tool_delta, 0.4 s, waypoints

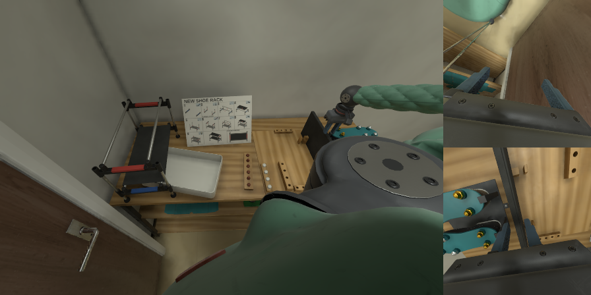R 560 630 643, 0 100 0, -100 0 -4, 30. L -303 957 -181, -26 87 42, -90 -5 -44, 110. Base. Head -38 50. Camera 1654, 0 76 64, 100 0 0

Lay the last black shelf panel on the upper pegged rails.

R500500524 L500500500 B500500500 E501500
